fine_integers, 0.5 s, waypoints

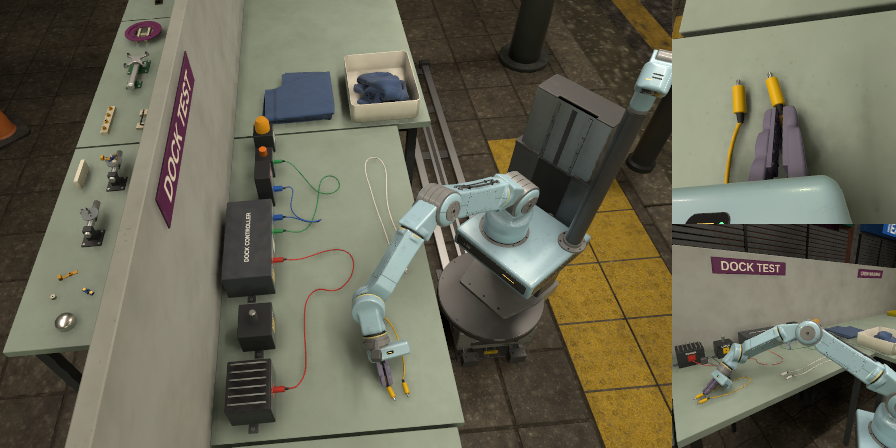R 778 184 14, 33 73 -60, 91 -42 -1, 5. Base. Camera 1162 559 1297, -37 -52 -77, -78 62 -5
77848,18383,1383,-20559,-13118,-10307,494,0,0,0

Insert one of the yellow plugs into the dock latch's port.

77906,18233,2880,-21047,-12520,-10575,0,-2,-2,-3
